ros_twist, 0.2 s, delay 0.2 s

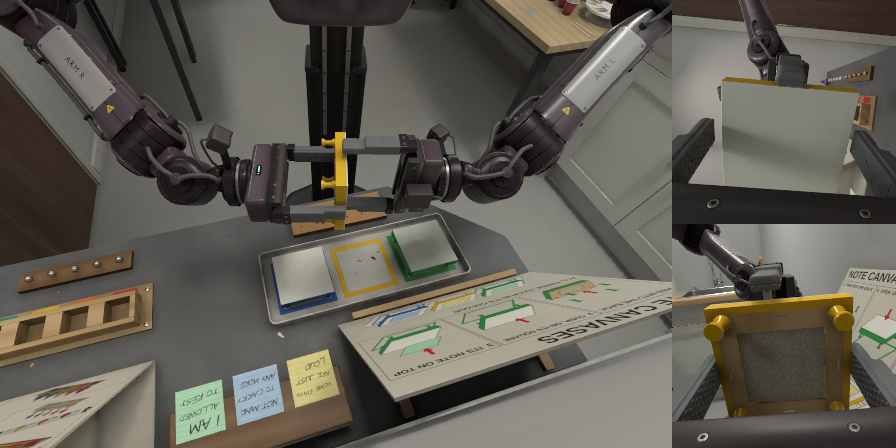R 450 -11 1049, 0 100 0, 100 0 0, 98. L 442 7 1049, -1 -100 0, 0 0 -100, 110. Base. Camera 772 -25 1415, -56 3 -83, 2 100 2

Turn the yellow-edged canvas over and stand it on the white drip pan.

right_twist: {linear: {x: 0.000, y: 0.000, z: 0.000}, angular: {x: 0.00, y: 0.00, z: 0.00}}
right_gripper: {position: 0.090}
left_twist: {linear: {x: -0.002, y: 0.001, z: 0.002}, angular: {x: 0.00, y: 0.00, z: 0.00}}
left_gripper: {position: 0.090}
cmd_vel: {linear: {x: 0.000, y: 0.000}, angular: {z: 0.00}}
